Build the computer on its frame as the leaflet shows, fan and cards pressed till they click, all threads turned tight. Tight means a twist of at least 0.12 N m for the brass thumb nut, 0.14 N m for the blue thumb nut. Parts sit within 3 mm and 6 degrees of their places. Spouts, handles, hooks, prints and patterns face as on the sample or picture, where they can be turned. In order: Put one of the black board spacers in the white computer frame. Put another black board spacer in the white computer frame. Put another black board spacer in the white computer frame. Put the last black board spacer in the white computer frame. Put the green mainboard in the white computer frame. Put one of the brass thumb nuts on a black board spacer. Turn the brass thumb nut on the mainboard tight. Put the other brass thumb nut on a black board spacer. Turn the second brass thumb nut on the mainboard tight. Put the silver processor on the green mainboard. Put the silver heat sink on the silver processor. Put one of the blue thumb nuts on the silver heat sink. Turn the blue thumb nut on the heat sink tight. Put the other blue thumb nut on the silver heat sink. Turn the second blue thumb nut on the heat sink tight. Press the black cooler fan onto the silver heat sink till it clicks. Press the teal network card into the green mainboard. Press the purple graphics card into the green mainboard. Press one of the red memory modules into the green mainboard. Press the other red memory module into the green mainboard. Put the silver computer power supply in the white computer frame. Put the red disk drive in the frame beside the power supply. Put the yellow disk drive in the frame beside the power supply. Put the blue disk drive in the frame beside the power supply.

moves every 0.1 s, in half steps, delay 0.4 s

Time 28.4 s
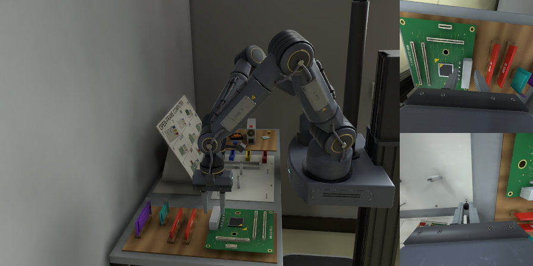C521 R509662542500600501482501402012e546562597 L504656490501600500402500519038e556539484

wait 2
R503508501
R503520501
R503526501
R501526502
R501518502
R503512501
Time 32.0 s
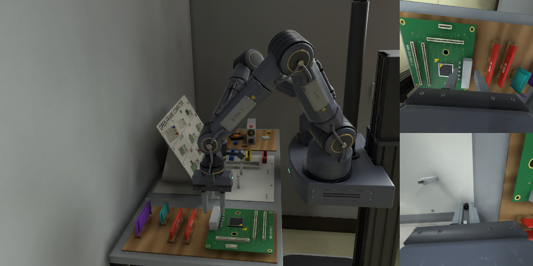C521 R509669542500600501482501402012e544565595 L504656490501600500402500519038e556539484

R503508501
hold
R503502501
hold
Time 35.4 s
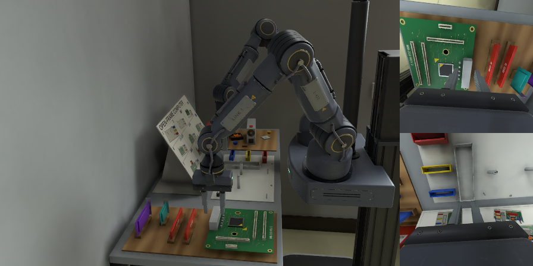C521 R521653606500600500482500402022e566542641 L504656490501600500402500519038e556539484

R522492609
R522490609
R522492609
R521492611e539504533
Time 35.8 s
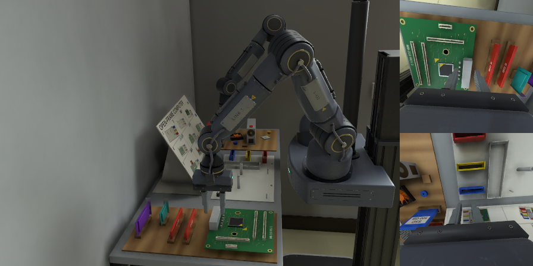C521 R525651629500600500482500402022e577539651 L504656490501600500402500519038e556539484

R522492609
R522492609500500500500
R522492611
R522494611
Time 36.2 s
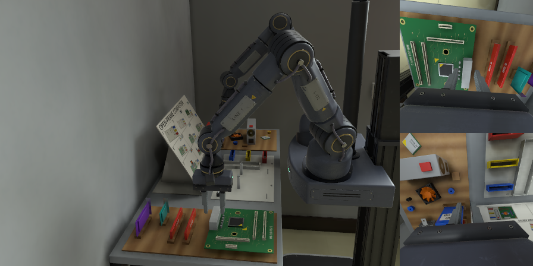C521 R530650652500600500482500402022e587538658 L504656490501600500402500519038e556539484

R522500609
R521510605
R519518595
R515528575
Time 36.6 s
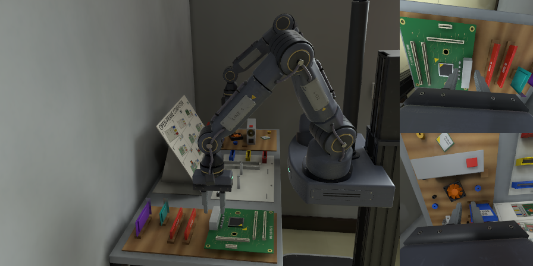C521 R534648675500600499482499402022e593540663 L504656490501600500402500519038e556539484

R512534553
R506542532
R503546516
R502542506
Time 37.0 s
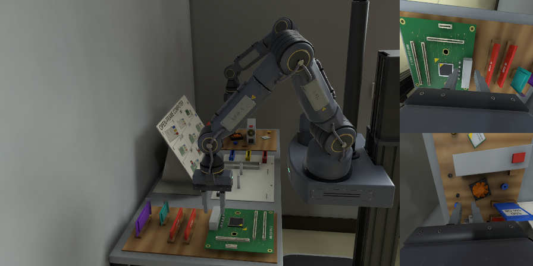C521 R538651695500600499482499402022e595544669 L504656491501600500402500519038e556539484

R503532501
R501522497
R501512497
R501504497
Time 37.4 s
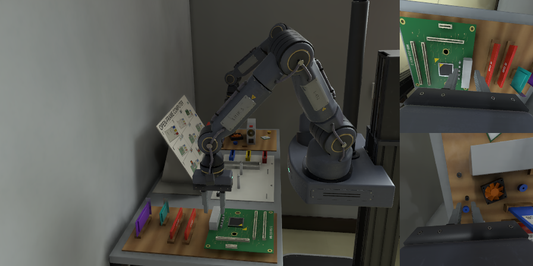C521 R538660702500600499482499402022e592550674 L504656491501600500402500519038e556539484

R502500499
hold
hold
hold
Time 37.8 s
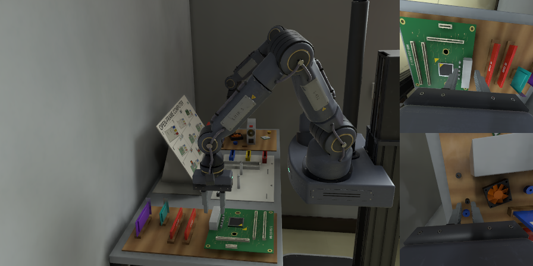C521 R538664702500600500482500402022e590552676 L504656491501600500402500519038e556539484

hold
R501498497
hold
hold
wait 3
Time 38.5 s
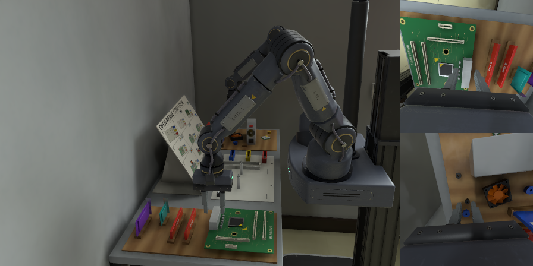C521 R539664701500600500482500402022e590552676 L504656491501600500402500519038e556539484

hold
R501508497
R501520496
R501526496
R501526497
R502520499e498514511
R502512499
R502504499
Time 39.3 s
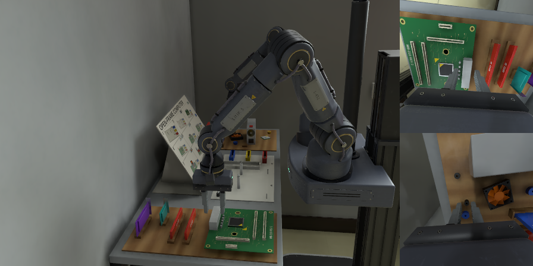C521 R538667701500600500482500402022e589553676 L504656491501600500402500519038e556539484

hold
hold
R502498499501500502478
hold
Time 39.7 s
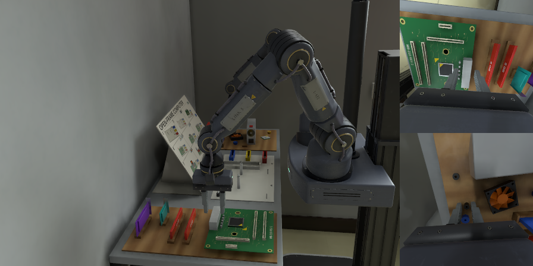C521 R538671701500600500482500402022e589556678 L504656491500600500402500519038e556539484

R502498499500500500500
hold
hold
hold
hold
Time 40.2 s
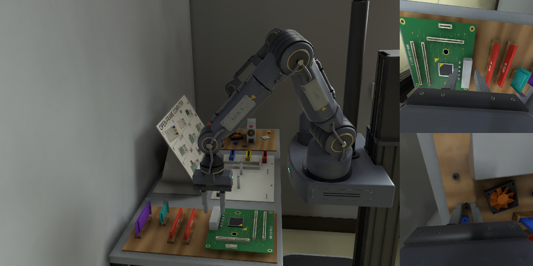C521 R538671701499600500482500402013e589556678 L504656491501600500402500519038e556539484

hold
R502488499
R501474497
R501456491
R504444480
R504440463
R506444443
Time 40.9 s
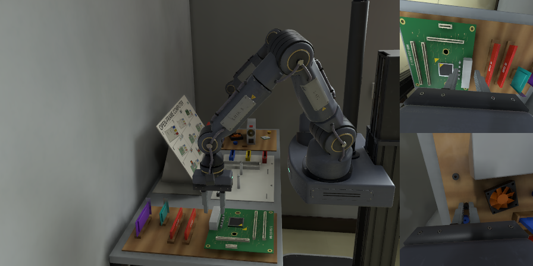C521 R539670701500600500482500402012e589556678 L504656491501600500402500519038e556539484

R509454419
R509460402
R510468391
R509478389
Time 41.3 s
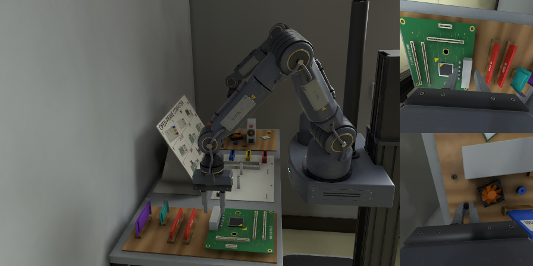C521 R539660697499600500482500402012e592549673 L504656491501600500402500519038e556539484

R510486385
R509490387
R509492383
R510494385
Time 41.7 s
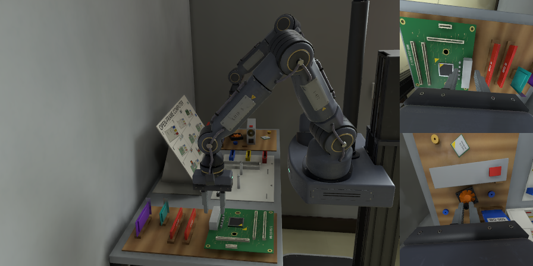C521 R540652678499600500482500402012e596539664 L504656490501600500402500519038e556539484

R510494387e489494480
R510494385
R510494385
R510494387
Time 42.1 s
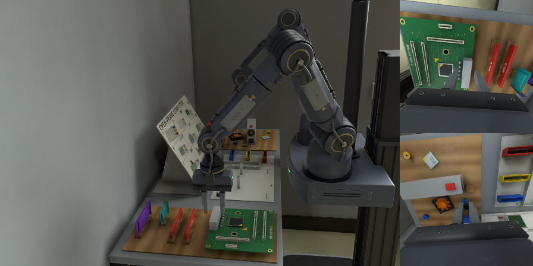C521 R542650654500600500482500402012e597534657 L504656490501600500402500519038e556539484

R512494384
R510494387
R510494385
R510494385
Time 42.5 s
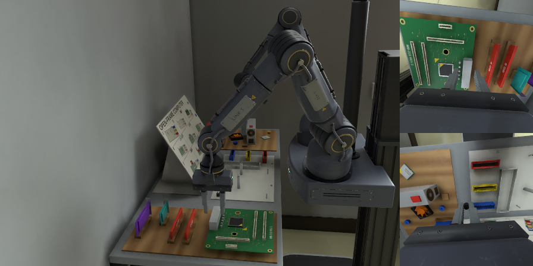C521 R544648630500600500482500402012e593533652 L504656490500600500402500519038e556539484

R509494389
R510494387
R510494387e450510439
R509494387e453512436
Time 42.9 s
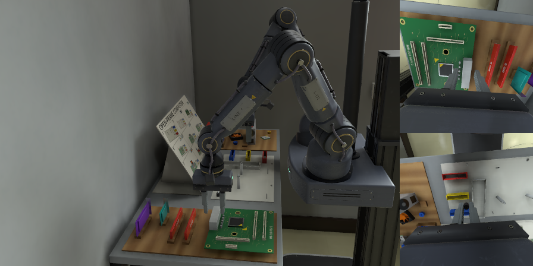C521 R545647606500600501482500402012e585532644 L504656490500600500402500519038e556539484

R510494385e457514428
R510496387
R510498387
R510502387
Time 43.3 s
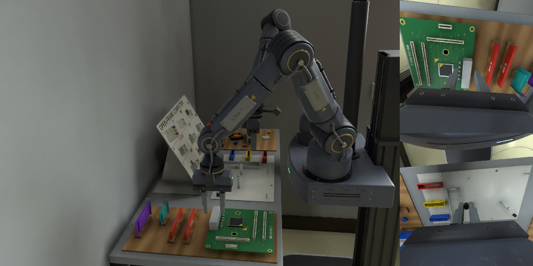C521 R547646583500600501482500402012e575533632 L504656490500600500402500519038e556539484

R510510391
R509518400
R507528422
R507536445
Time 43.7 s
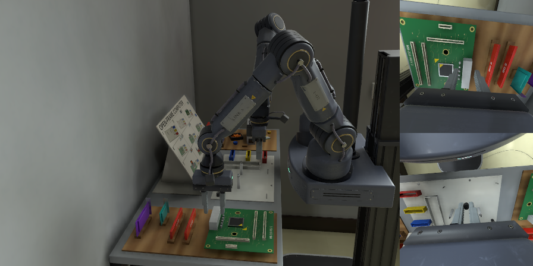C521 R549646559500600500482500402012e567536616 L504656490501600500402500519038e556539484

R504546467e480532458
R501548485e480530471
R503544495e484526478
R502534499
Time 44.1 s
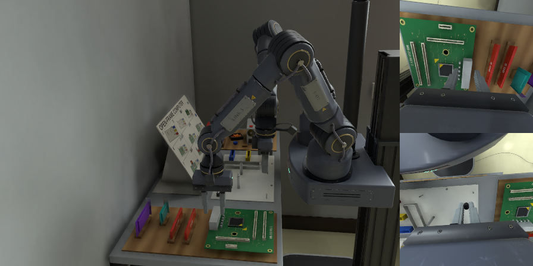C521 R550649538500600501482501402012e563542598 L504656490501600500402500519038e556539484

R503524503
R503512503
R503504501
hold
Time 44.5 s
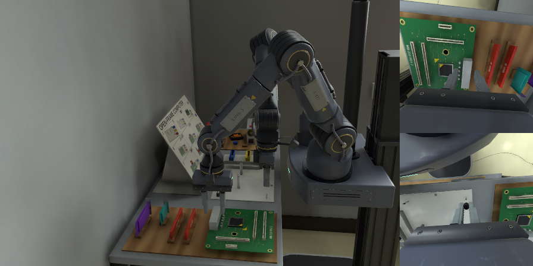C521 R551659533500600500482500402012e559548591 L504656490501600500402500519038e556539484

hold
hold
hold
hold
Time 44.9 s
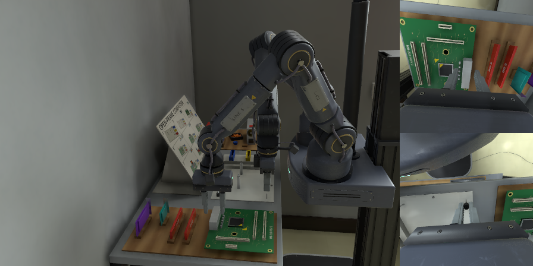C521 R551663533500600500482500402012e558549589 L504656490500600500402500519038e556539484

R501500504
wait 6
R501508502
R501516502
R501522502
R503522501
R503518501
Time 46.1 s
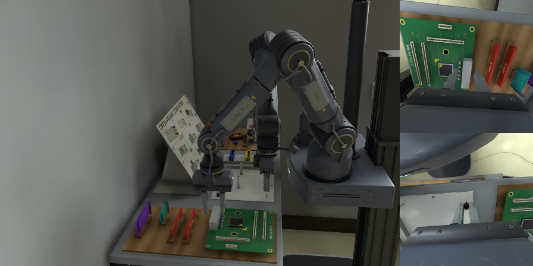C521 R551663534500600500482500402012e558549589 L504656490501600500402500519038e556539484

R503510501
R501504502
hold
hold
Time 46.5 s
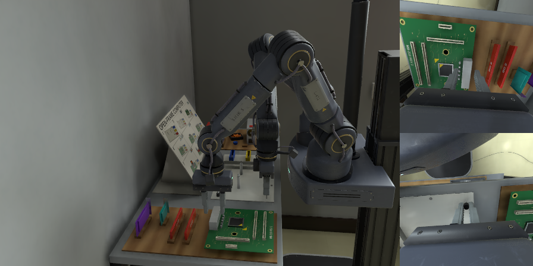C521 R551667534500600500482500402012e557552587 L504656490501600500402500519038e556539484

hold
R503504501
R503508501
R503512501
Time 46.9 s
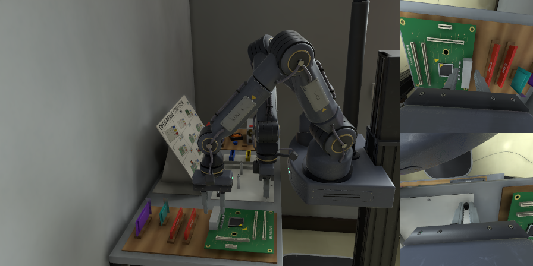C521 R550669534500600500482500402012e557552586 L504656490501600500402500519038e556539484

R503510501
R503508501
R503504501
R501502502
hold
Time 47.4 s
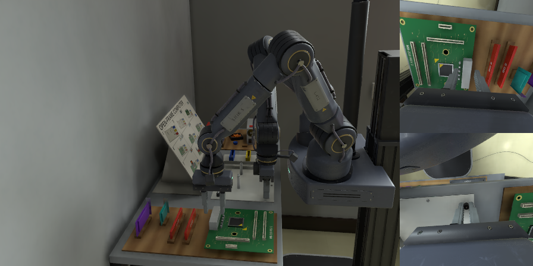C521 R551670534500600500482500402012e557553586 L504656490501600500402500519038e556539484

hold
R503500501500500500510
hold
R503498501
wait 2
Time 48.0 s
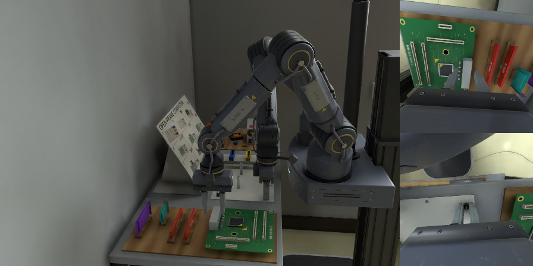C521 R551671534500600500482500402012e556554585 L504656490501600500402500519038e556539484

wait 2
R501488502
R501476502
R503462508
R504452518500496500500
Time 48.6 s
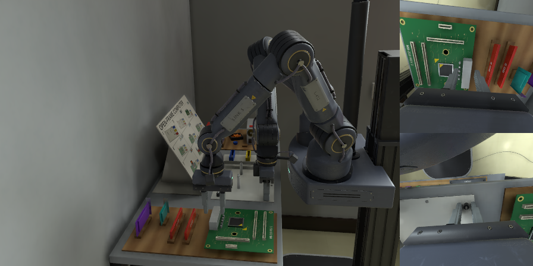C521 R551671534500600500482500402022e556554585 L504656490501600500402500519038e556539484

R504450537500492500500
R503452554500490500500e509466564
R503458579500486500500e510466579
R505462597500480500500e516466592
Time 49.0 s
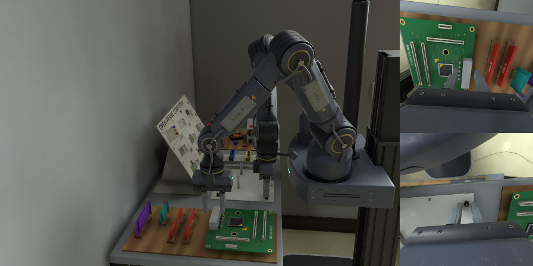C521 R551667534500600500482500402022e558551588 L504656490501600500402500519038e556539484

R507470607500478500500e522468596
R506478612502478499500e526474597
R506482612502478499500e530478595
R507482614502478499500e538480595
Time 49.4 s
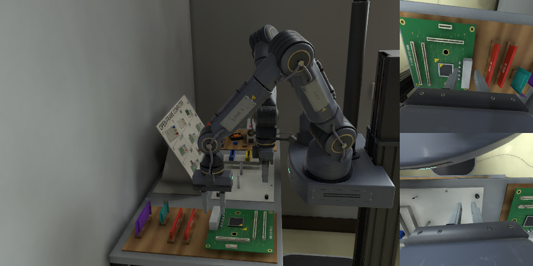C521 R551657544500600500489500401022e560544600 L504656490501600500402500519038e556539484

R505482610500478500500e548482592
R505484610500478500500e557484586
R506484612500478500500e563486582
R506484612502478499500e572486575
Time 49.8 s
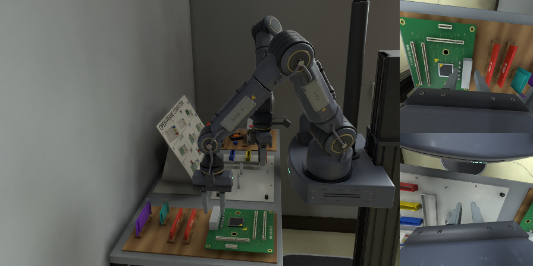C521 R552652567500600500505500400022e566538621 L504656490501600500402501519038e556539484

R504484613503478501500
R504484613503476501500
R505482610500476500500
R505482610500478500500
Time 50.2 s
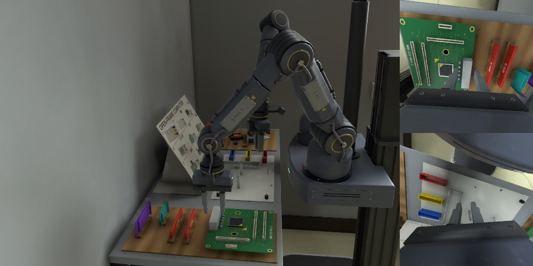C521 R553649590500600499521499402022e578534639 L504656490501600500402500519038e556539484

R507482614502478499500
R506484612502476499500
R504484613502476499500
R505484610500476500500
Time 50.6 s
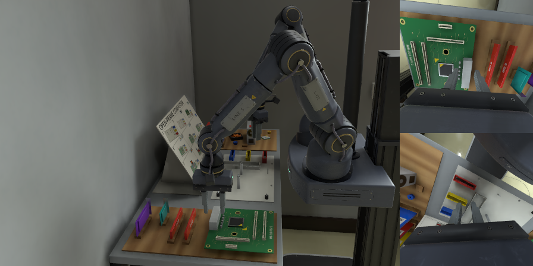C521 R553645613499600500537500407022e595531650 L504656490501600500402500519038e556539484

R505484608500478500500
R505484610503478501500
R506488612503476501500
R506490612502476499500
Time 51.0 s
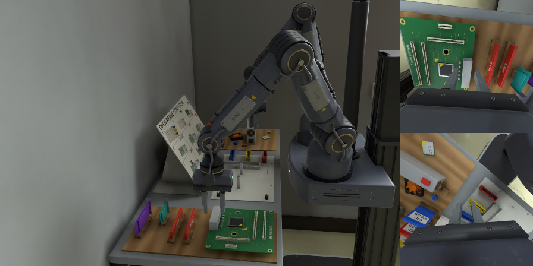C521 R554642636500600500551500414022e609529651 L504656490501600500402500519038e556539484

R505496610502478499500
R504502613502476499500
R505512608500476500500
R505520604500478500500
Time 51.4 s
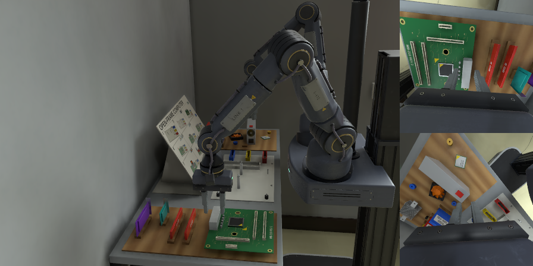C521 R555639660499600500564500423022e614529651 L504656490501600500402500519038e556539484

R505530591503482501500
R506538574503486501500e485534549
R503548554501488502500
R503558539500492500500
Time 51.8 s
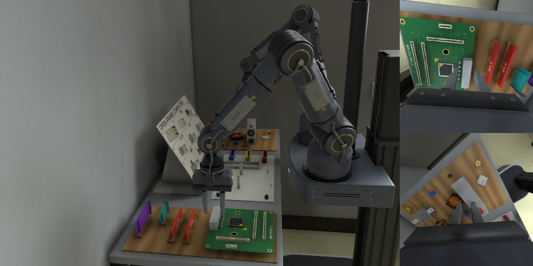C521 R556640682500600499576500435022e611532657 L504656490501600500402500519038e556539484

R501560521502496499500
R501558508
R502548499
R502536499
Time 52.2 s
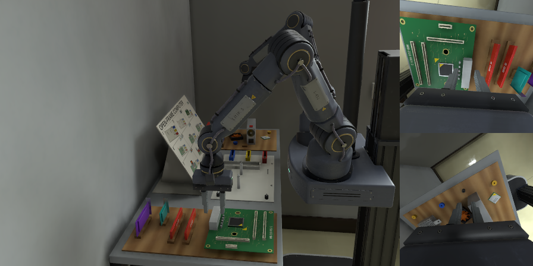C521 R556648699500600500583500444022e607539667 L504656490500600500402500519038e556539484

R502520499
R499510498
R501504497
hold
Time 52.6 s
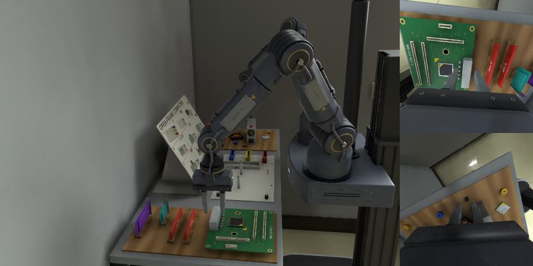C521 R556660702500600500584500445022e603545673 L504656491501600500402500519038e556539484

hold
hold
hold
hold
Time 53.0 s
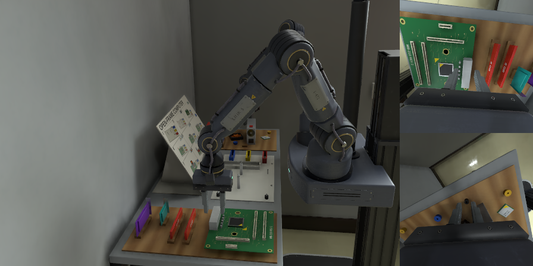C521 R556663702500600500584500445022e602547674 L504656491501600500402500519038e556539484

hold
R501498497
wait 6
R502510499498498501500
R499522498
R500532500
R502532499
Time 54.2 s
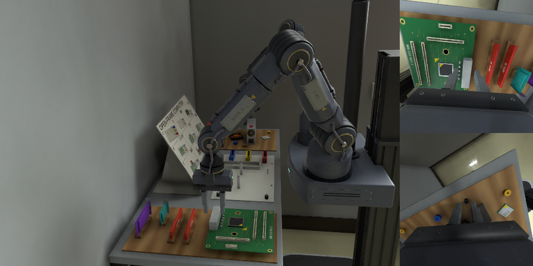C521 R556663701500600500584500445022e602546674 L504656491501600500402500519038e556539484

R504524499
R501512497
hold
hold
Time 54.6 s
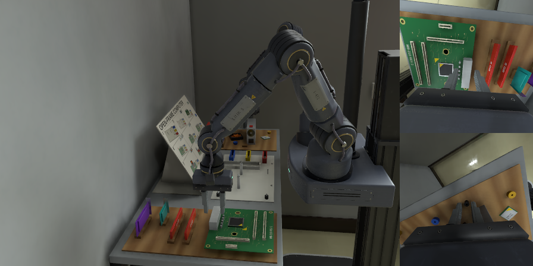C521 R556668701500600499584500446022e601549676 L504656491501600500402500519038e556539484

R502498499500500500478
hold
hold
hold
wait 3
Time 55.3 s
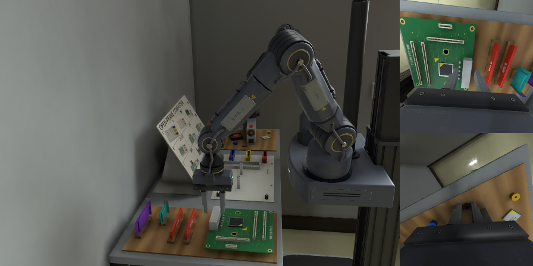C521 R556671701500600499584500446022e599551678 L504656491501600500402500519038e556539484

hold
R502488499
R502472499
R502446499
R502424499
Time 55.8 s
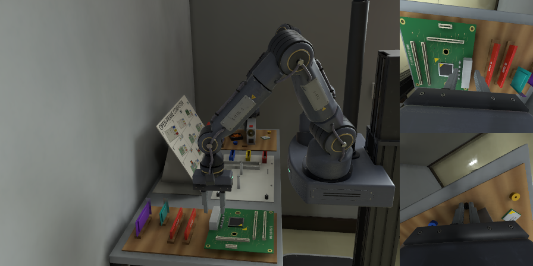C521 R556671701500600499584500446011e599551678 L504656491501600500402500519038e556539484

R502412499
R501410497
R499424492
R496442482
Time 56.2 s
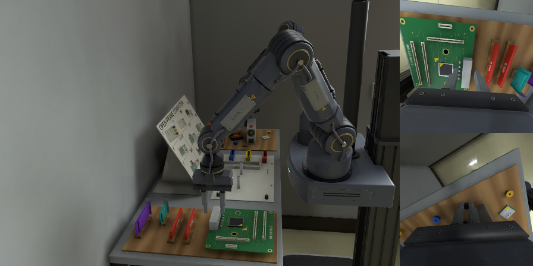C521 R556663701500600500584500446011e601548675 L504656491501600500402500519038e556539484

R490454465
R484462446
R476472422
R470482405
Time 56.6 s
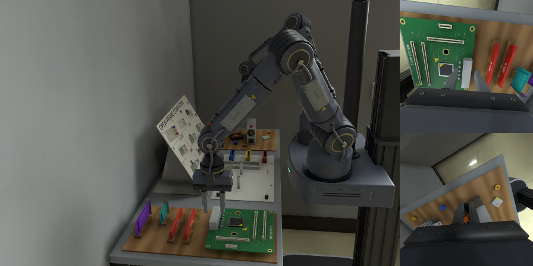C521 R556647700500600500584500446011e607540668 L504656490501600500402500519038e556539484

R466490391
R465498389
R466502391
R465506389
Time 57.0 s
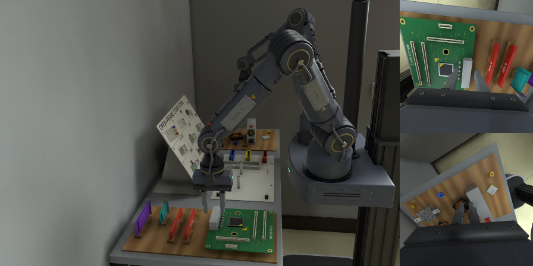C521 R552640688500600500584500446011e609535661 L504656491501600500402500519038e556539484

R465506389
R466506391
R465504389
R466506391e447514499
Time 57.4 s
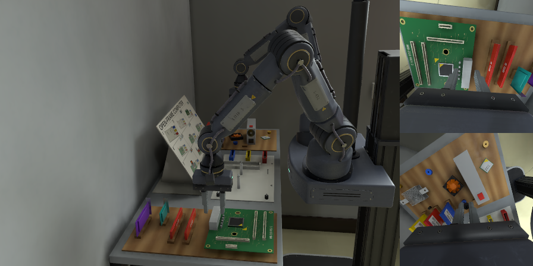C521 R544639665500600500584500446011e606533658 L504656490501600500402500519038e556539484

R466506391e439516495
R466506391e433518489
R466504391
R466504391
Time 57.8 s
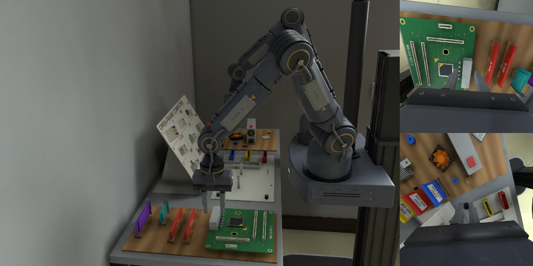C521 R537641642500600500584500446011e598534657 L504656490500600500402500519038e556539484

R465504389
R466506391
R467508395
R471510406
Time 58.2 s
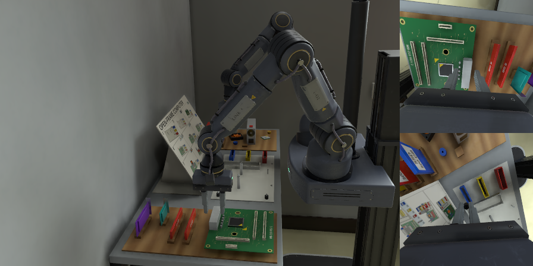C521 R529642620500600500584500446011e585537654 L504656490500600500402500519038e556539484

R477516425
R485524448
R491534473
R497542491
